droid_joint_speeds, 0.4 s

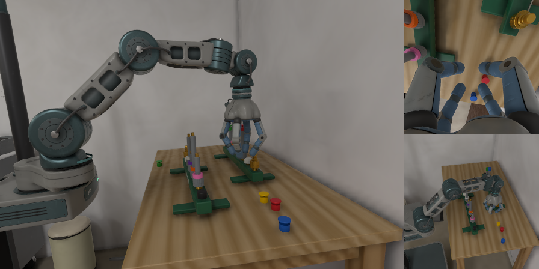R joints 50 -53 40 63 -2 78 45, 646 -97 984, -1 1 -100, 77 -64 -1, 42, tips 0 -31 157, 31 0 157, 0 31 157, -30 0 157. Torso joints 581. Base. Camera 369 -731 1150, 23 96 -16, 97 -24 -6

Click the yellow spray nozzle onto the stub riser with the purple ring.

[-0.20, 0.39, 0.58, -0.38, 0.00, -0.19, -0.34, 0.74, 0.000, 0.000, 0.000, 0.000, 0.000, 0.000, 0.000, 0.000, 0.000, 0.000, 0.000, 0.000, -0.003, 0.000, 0.000, 0.000]
